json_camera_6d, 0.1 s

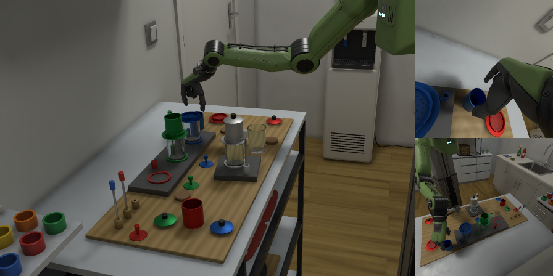R -47 -117 1680, 7 90 42, -70 -26 67, 46, tips 15 5 125, 15 88 126, 6 44 74, -10 40 67. Base. Camera 709, -6 -90 -42
{"arm": {"position": [-0.047, -0.117, 1.680], "rotation": [-0.712, 0.345, -0.612, -0.698, -0.255, 0.669], "gripper": 0.046, "thumb": [0.015, 0.005, 0.125], "index": [0.015, 0.088, 0.126], "middle": [0.006, 0.044, 0.074], "ring": [-0.010, 0.040, 0.067]}, "base": [0.000, 0.000, 0.000]}

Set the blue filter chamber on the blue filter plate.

{"arm": {"position": [-0.041, -0.111, 1.690], "rotation": [-0.722, 0.336, -0.605, -0.689, -0.268, 0.674], "gripper": 0.046, "thumb": [0.015, 0.005, 0.125], "index": [0.015, 0.089, 0.125], "middle": [0.007, 0.043, 0.073], "ring": [-0.010, 0.040, 0.067]}, "base": [0.000, 0.000, 0.000]}
